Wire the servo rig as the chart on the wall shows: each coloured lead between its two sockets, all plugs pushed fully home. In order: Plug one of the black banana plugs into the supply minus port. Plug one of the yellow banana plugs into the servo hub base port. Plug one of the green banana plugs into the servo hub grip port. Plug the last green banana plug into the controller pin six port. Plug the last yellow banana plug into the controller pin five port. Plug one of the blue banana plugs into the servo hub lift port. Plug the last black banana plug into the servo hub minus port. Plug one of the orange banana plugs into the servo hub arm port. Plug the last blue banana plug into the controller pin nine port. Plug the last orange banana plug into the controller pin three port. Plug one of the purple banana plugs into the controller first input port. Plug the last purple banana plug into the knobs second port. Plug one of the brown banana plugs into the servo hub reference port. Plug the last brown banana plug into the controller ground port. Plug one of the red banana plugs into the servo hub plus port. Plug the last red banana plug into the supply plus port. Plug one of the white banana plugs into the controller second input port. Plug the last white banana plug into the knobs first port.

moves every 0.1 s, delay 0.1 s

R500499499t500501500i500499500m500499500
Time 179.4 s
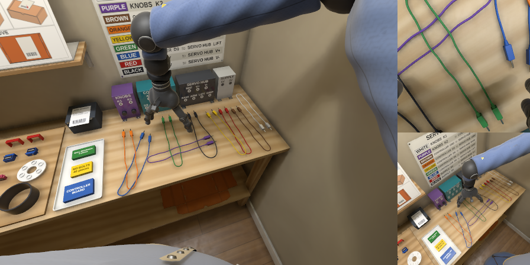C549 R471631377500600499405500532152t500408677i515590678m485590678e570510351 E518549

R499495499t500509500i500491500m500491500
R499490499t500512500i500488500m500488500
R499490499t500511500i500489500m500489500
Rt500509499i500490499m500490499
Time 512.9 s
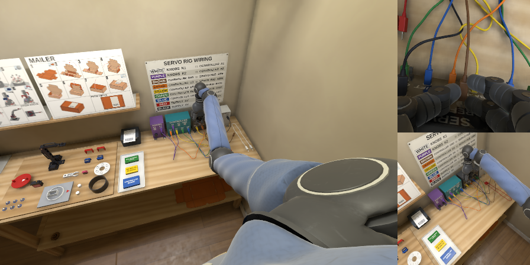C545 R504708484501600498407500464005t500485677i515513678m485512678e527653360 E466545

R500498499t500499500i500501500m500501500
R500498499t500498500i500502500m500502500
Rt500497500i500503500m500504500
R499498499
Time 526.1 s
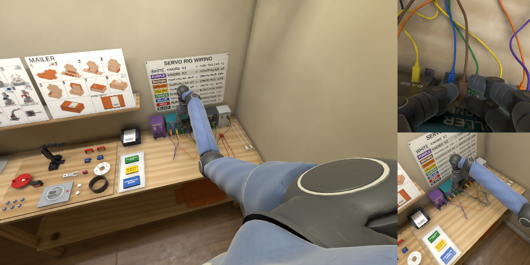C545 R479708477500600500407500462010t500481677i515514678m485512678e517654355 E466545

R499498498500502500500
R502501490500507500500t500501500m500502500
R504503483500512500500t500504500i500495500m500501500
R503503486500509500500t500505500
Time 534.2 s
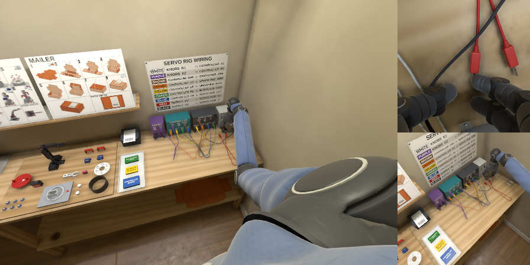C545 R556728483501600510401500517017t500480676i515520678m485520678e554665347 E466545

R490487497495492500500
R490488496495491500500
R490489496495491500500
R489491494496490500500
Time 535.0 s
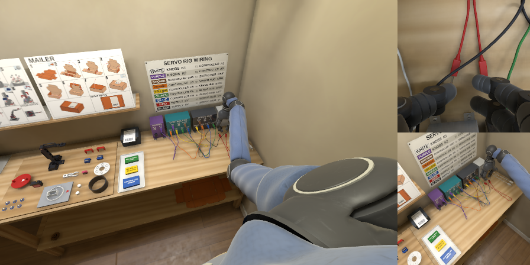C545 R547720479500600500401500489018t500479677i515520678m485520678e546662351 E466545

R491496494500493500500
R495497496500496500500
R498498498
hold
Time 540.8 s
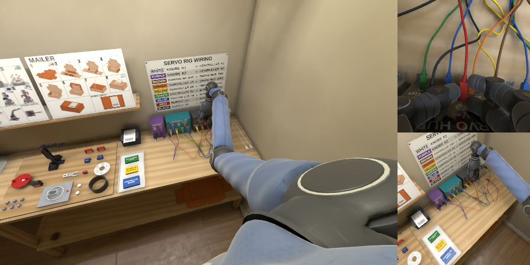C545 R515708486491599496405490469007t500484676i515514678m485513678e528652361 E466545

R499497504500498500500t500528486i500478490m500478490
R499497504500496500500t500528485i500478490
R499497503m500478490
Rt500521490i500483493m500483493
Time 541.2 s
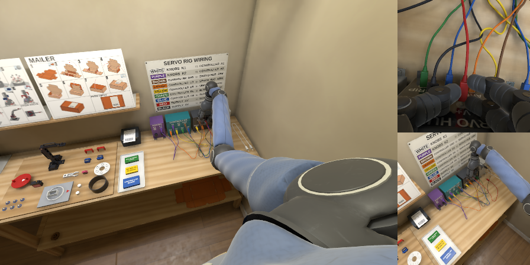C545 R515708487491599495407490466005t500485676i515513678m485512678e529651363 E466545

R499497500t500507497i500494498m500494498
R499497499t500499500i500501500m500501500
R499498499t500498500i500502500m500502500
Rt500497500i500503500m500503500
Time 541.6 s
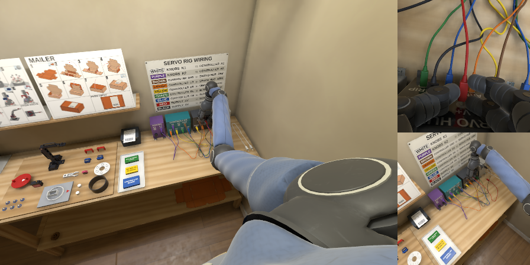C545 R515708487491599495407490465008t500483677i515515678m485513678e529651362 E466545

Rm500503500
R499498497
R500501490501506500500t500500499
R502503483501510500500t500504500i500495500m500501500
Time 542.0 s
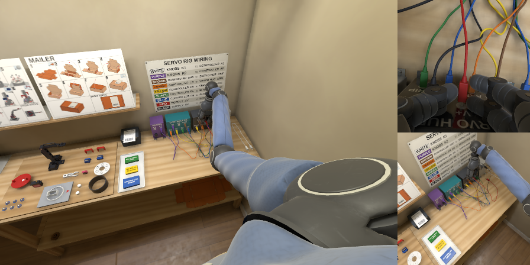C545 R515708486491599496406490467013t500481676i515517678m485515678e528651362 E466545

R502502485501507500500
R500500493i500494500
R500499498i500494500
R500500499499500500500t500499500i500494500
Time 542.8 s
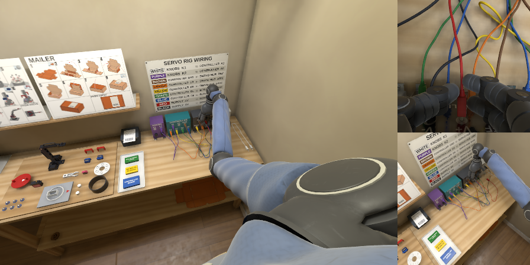C545 R516710482490599497404490475007t500482677i515507679m485516678e527656356 E466545

R499497502t500525489i500483491m500483493
R498496503t500528486i500479489m500480492
R497496504
R496496505m500480491
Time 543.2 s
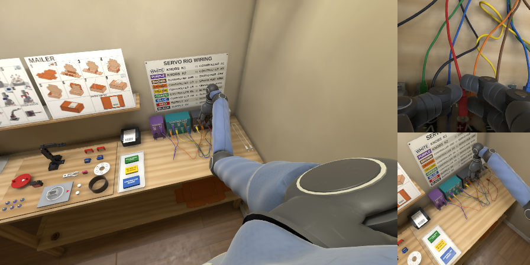C545 R516710483490599497404490475000t500487676i515505677m485514677e528656357 E466545

R496496505
R496497506t500526486
hold
hold
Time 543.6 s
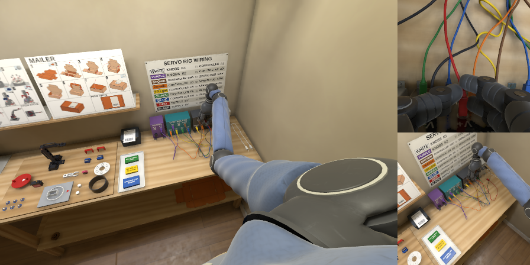C545 R515710485490599497404490475000t500487676i515504677m485513677e528654359 E466545

hold
R499497499
R500498497
Rt500518491i500489494m500486494
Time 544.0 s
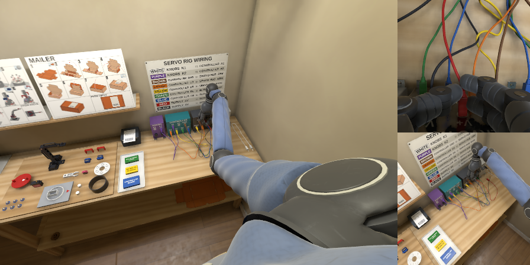C545 R516710484490599497404490476000t500487675i515504677m485514677e528654359 E466545

R500498498t500504498i500504499m500497499
Rt500493501i500514501m500505501
Rt500492501i500514501m500506501
Rt500491501i500513500m500506500
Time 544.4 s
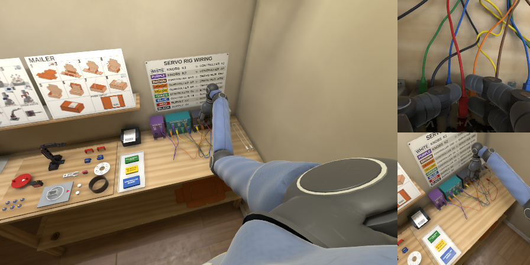C545 R516710484490599497404490475008t500484676i515512677m485516678e528655358 E466545

Rt500495501i500506501
Rt500499500i500501500m500501500
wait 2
Rm500499500
hold
R500496497
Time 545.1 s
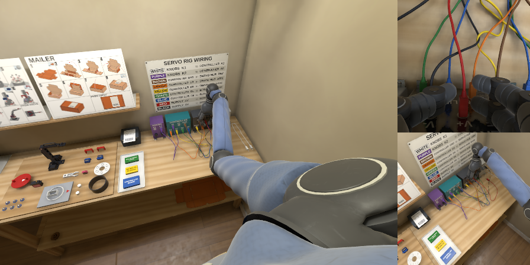C545 R516710483490599497404490475019t500479676i515520678m485520678e528655358 E466545

R501486494t500499501
R505476491500501500500
R519477492500505499500t500500501
R535485496500509497500t500501500
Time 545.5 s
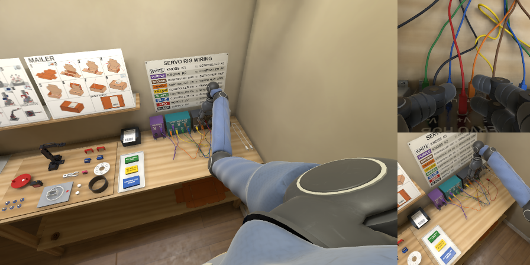C545 R517704481490599497404489475019t500478677i515520678m485520678e526656356 E466545

R545493500500511496500
R550499503500512496500
R549501503500512496500
R546500503501512496500
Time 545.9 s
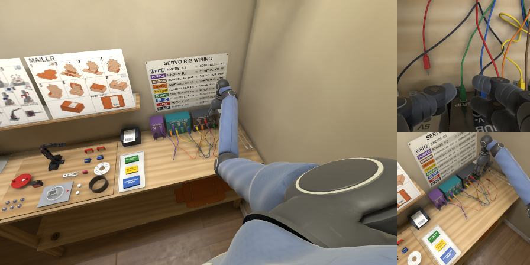C545 R535702482494600499401494491018t500479677i515520678m485520678e534657356 E466545

R537500501501510496500
R526499500500507497500
R512498500
R503498499
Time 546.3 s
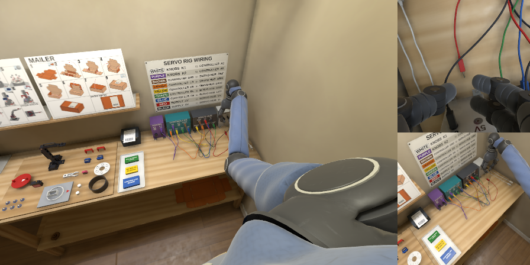C545 R552702483499600500400499506018t500479677i515520678m485520678e544658356 E466545

hold
hold
R497499498501495500500
R495500497501490500500
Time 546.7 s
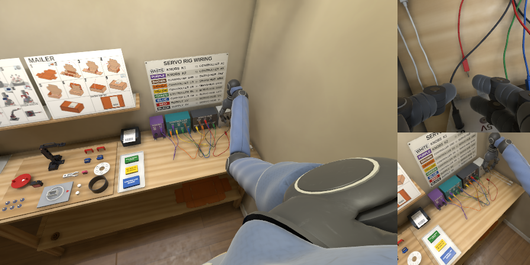C545 R553702484500600500400500507018t500479677i515520678m485520678e545658357 E466545

R493501496500487500500
R492501496500484500500
R492501496500484500500
R493503496500485500500
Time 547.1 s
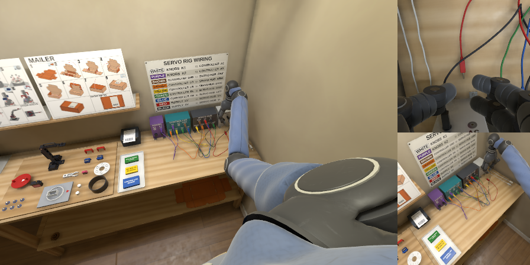C545 R550703483500600500401500487018t500479677i515520678m485520678e543658356 E466545

R496513497500489500500
R498524498500494500500
R499529499
R500531499
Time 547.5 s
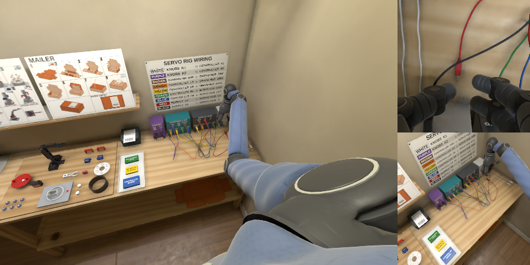C545 R548710482500600500404500470018t500479677i515520678m485520678e544659356 E466545

R500531498
R501528497
R507518495
R511509493t500500499
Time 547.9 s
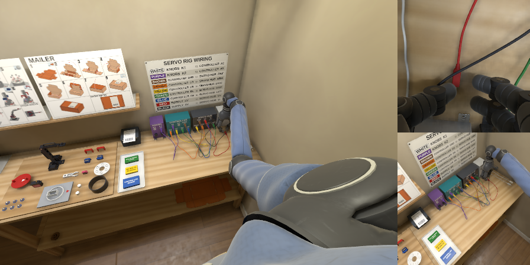C545 R549725482500600499405500470018t500479677i515520678m485520678e549659354 E466545

R508508494
R502511497
R500507499t500499500
hold
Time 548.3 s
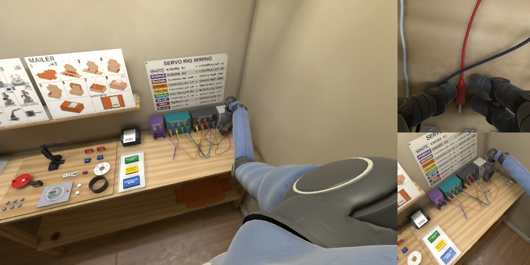C545 R552730480500600500405500470018t500480676i515520678m485520678e552661353 E466545

Rt500503500i500496500m500496500
Rt500503501
Rm500495500
Rt500503500i500496500m500495500
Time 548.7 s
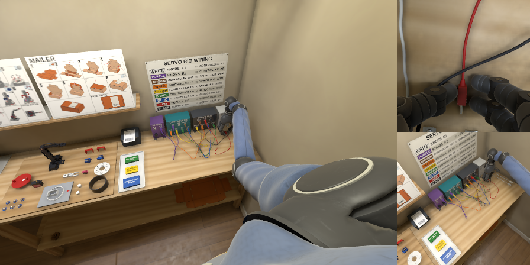C545 R552730481500600500405500470014t500481676i515518678m485518678e552661354 E466545

Rt500504500i500496500m500495500
Ri500496500m500495500
Rt500499500i500496500m500501500
Rt500498500i500496500m500501500
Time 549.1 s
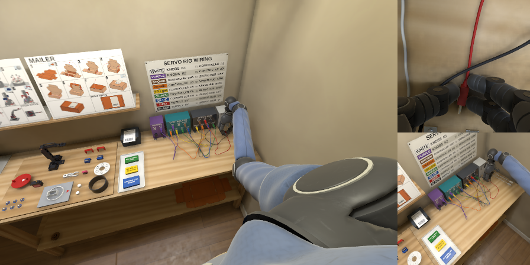C545 R552730481500600500405500470007t500484676i515513678m485514678e552661353 E466545

Rt500501500i500501500m500499500
R499502498t500504499i500499499m500496499
Rt500507498i500497498m500494498
Rt500509497i500494498m500492497
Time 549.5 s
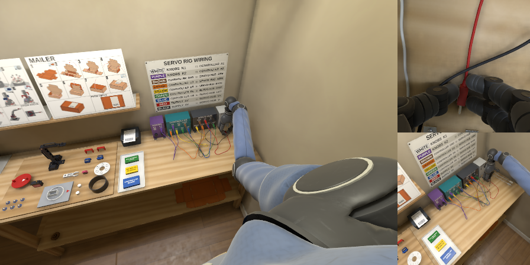C545 R552730481500600500405500470008t500483676i515512678m485514678e552661353 E466545

Ri500495498
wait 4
R499500498t500507498i500496499m500494498
R499499498t500503499i500500499m500498499
Rt500497500i500506500m500504500
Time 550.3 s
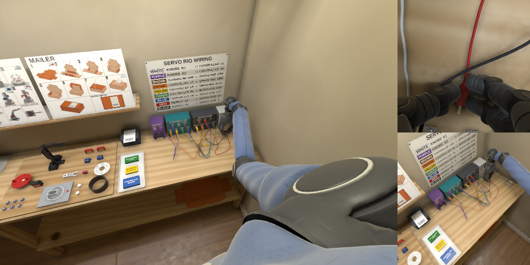C545 R552730481500600500405500470005t500484676i515511677m485513678e552661353 E466545

R498498498t500495501i500508501m500507501
Rt500494501i500508501m500507500
Rt500494501i500504501
R500498498
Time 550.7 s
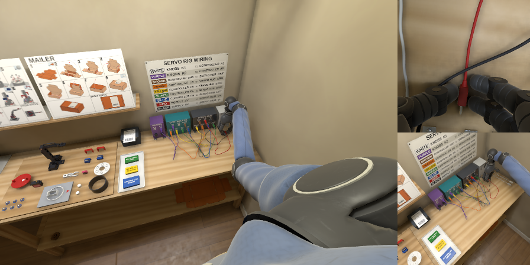C545 R552730480500600500405500470014t500481676i515518678m485518678e552661353 E466545

Rt500496501m500501500
Rm500499500
Rm500499500
R499499499500499500500
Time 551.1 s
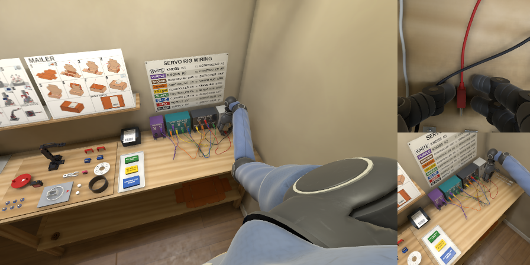C545 R552729480500600500405500470020t500478677i515520678m485520678e552661353 E466545

R499499501500495500500t500499500
R499499504500492500500
R499499505
R499499505t500500501
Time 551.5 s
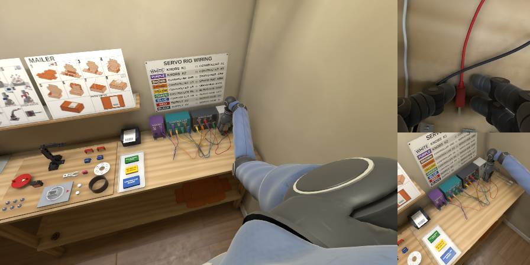C545 R552730482500600500407500464020t500478676i515520678m485520678e552660355 E466545

R500501502
R500502500
Rt500503500i500496500m500496500
R499502499500499500500t500505500i500495500
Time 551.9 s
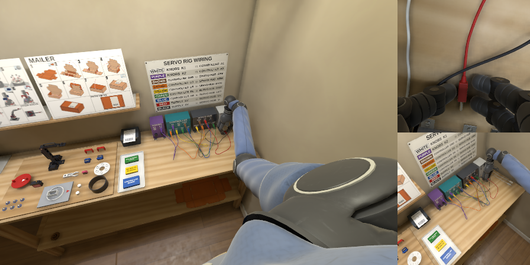C545 R552730483500600500407500463018t500479677i515520678m485520678e553658356 E466545

Ri500495500m500496500
R499502498t500505500i500495500m500496500
Rt500505500i500495500m500496500
Rt500501500i500498500m500495500
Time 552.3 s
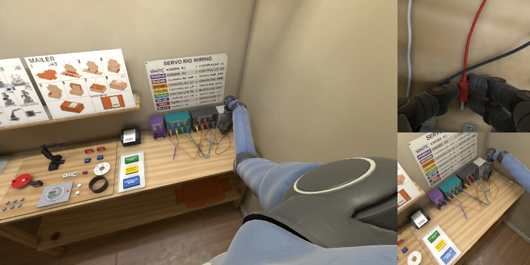C545 R552730484501600500407501463010t500483677i515515678m485516678e553658357 E466545

Rt500503499i500498499m500498499
Rt500507497i500495498m500496498
Rt500510496i500493497m500494497
R499502497500500501500
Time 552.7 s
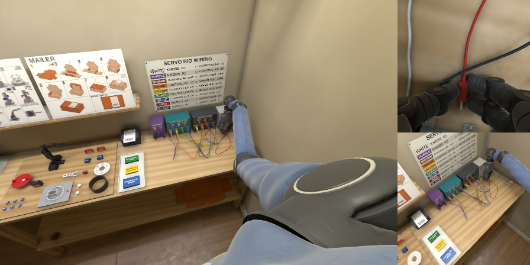C545 R552730484501600500407501463009t500483677i515514678m485514678e553658357 E466545

R499502497t500510497i500493498
hold
hold
R498496497t500513495i500490496m500491497
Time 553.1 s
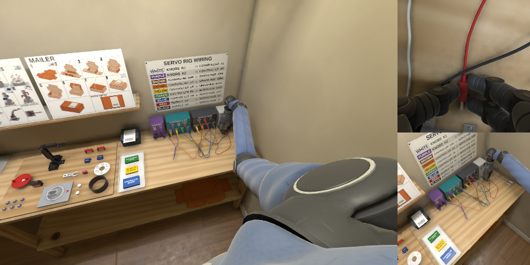C545 R552730484500600500407500463007t500484676i515513678m485513678e553658356 E466545

R498489497t500516494i500488496m500489496
R497480499500502500500i500488495
R496474500500503500500
R494470501500503500500t500515493
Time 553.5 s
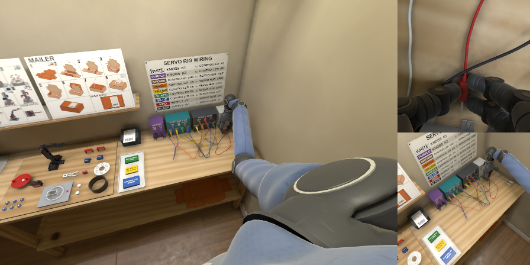C545 R551726483500600500407500464006t500485677i515514678m485513678e551659355 E466545

R493466503500503500500
R493465507500502499500
R493468510
R493478513500500498500
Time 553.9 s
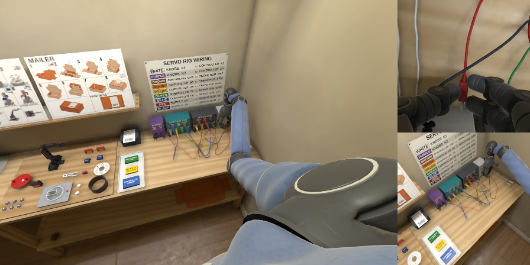C545 R549714484499600500405499469006t500484677i515513678m485513678e546657357 E466545

R494486516500500499500
R496491511
hold
hold
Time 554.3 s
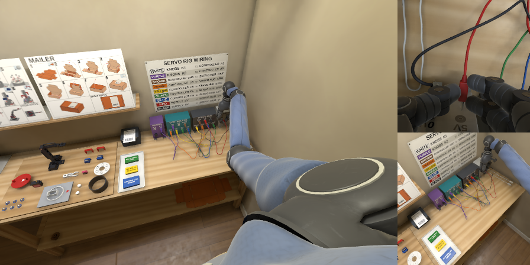C545 R547708490499600500405499470006t500485676i515513678m485513678e546652363 E466545

hold
hold
hold
R499497501500502500500
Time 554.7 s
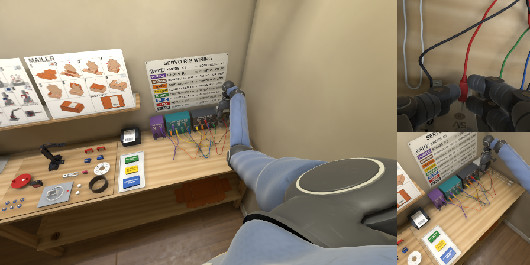C545 R547708490500600500405500469006t500485676i515513678m485513678e546652363 E466545

R498497504499503499500
R498497505499502499500
R499497505
R498497504
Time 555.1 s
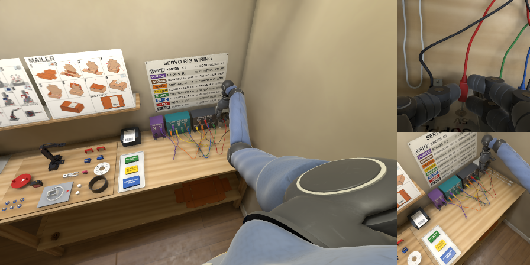C545 R547708492501600498404500472006t500485676i515513678m485513678e547650365 E466545

R498497503
hold
hold
R499498500t500518492i500486494m500486494
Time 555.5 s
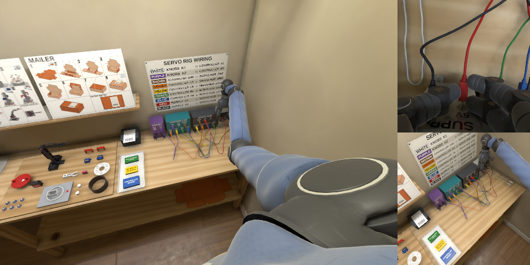C545 R546708494501600498404500472006t500485676i515513678m485513678e547648367 E466545

R499498502t500527486i500479490m500480491
R499497504500496500500t500528485i500478489m500479490
R499497505500492500500
R499497504500494501500m500479490
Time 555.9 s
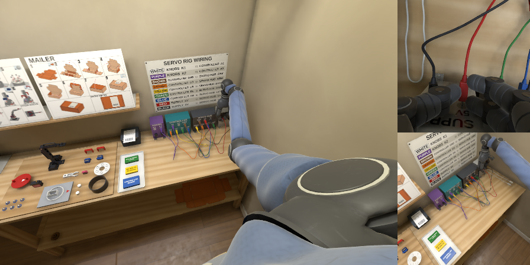C545 R546708495501600498405500468005t500485676i515513678m485513678e548647368 E466545

Rt500521490i500483493m500484493
R499497500501500500500t500507497i500494498m500494498
R499497499t500499500i500501500m500501500
R499497499t500498500i500502500m500502500
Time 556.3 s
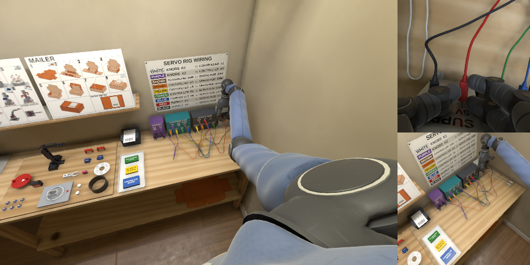C545 R546708495501600498407500464006t500485676i515514678m485513678e548646369 E466545

R499498499t500498500i500503500m500503500
Rm500503500
R499498498500501500500
R500500490501506500500m500503501
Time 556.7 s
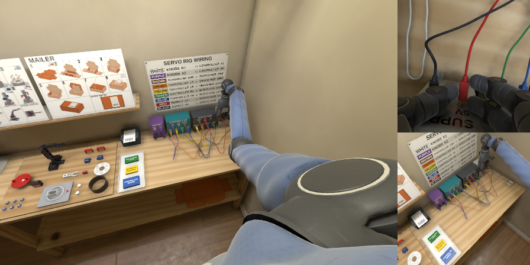C545 R546708495501600498407500464011t500482677i515517678m485515677e548646368 E466545

R502503482502511501500t500504500i500495500
R502502485501508501500t500505500i500494500
R500499494500503500500t500505500
R500499498t500502500i500494500
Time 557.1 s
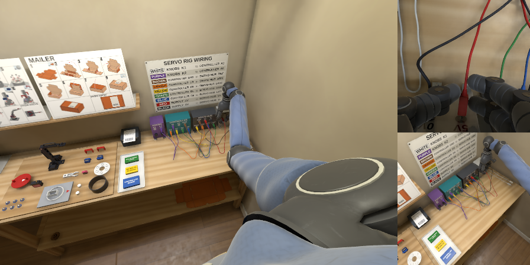C545 R547709490499600500403499475008t500485677i515513679m485517678e546652362 E466545

Rt500499500i500493499
Ri500493499
R499497499i500492499
Rt500501499i500493499
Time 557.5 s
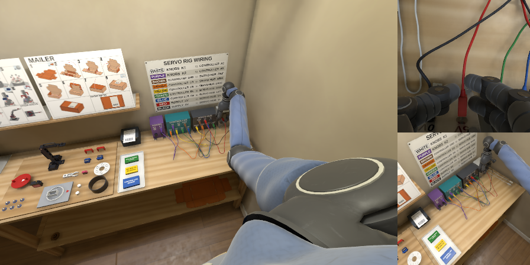C545 R547710490500600500403500475007t500484677i515509679m485517678e546652362 E466545

R499497500t500512495i500491496m500492497
R499497501t500523489i500484491m500484493
R498497503t500531484i500478487m500478490
R498496504i500479488m500481492
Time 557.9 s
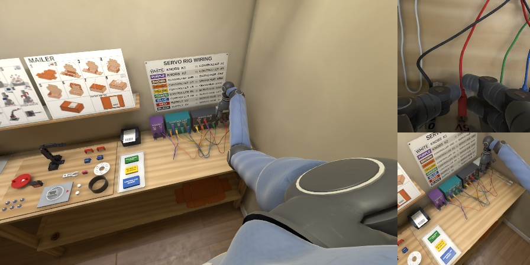C545 R547710491500600499403500475001t500486676i515505678m485514677e546652363 E466545

R497496504
R496497504t500527486i500481490
R496496505
hold
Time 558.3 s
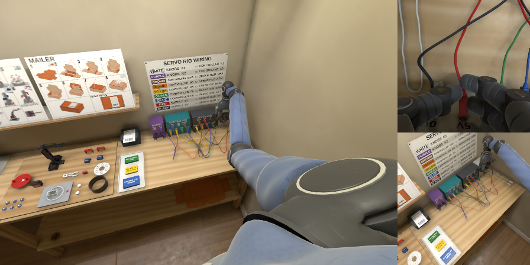C545 R547710492500600499403500476000t500487676i515504677m485514677e547650365 E466545

hold
hold
hold
hold
